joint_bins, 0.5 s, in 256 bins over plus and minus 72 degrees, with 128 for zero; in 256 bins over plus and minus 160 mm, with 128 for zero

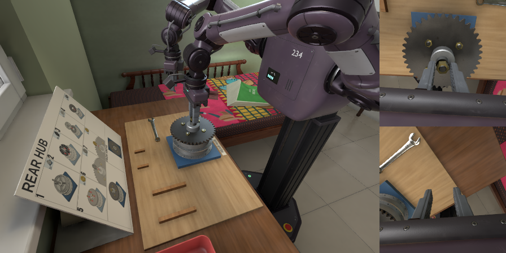R joints 142 58 -136 116 -79 22 -10, 424 -302 169, 0 0 -100, -50 -86 0, 36. L joints 124 3 -111 97 -66 31 3, 422 -53 165, 0 -1 -100, -3 -100 1, 25. Torso joints 664. Base. Camera 633 459 552, -28 -74 -61, -94 34 2

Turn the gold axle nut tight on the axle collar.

128 128 128 128 128 128 128 83 123 129 133 126 121 125 235 58 128 128 128 128
